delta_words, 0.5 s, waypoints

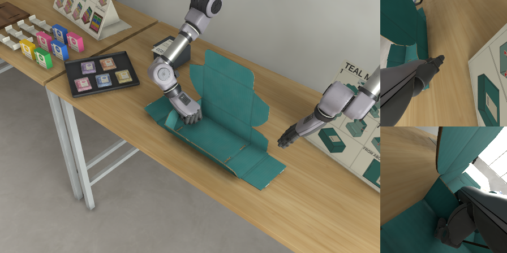R 1 1098 1234, 0 100 0, 88 0 -48, 0, tips 21 35 106, 21 48 106, 5 46 62, -12 43 56, -28 40 51. L 404 1028 1053, 31 94 -13, 86 -34 -37, 29, tips 56 -104 74, 30 -143 97, 5 -154 102, -20 -145 98, -45 -123 84. Base. Camera 1915, 0 67 74, 100 0 0

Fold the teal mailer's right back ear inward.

R down 9 away 1 tipaway 0t497511497i499492496m500499500r500500500l500500500 L left 24 down 11 away 18 tipaway 0 close 1t500500500i500500501m500500501r500500500l500500500 B500500500
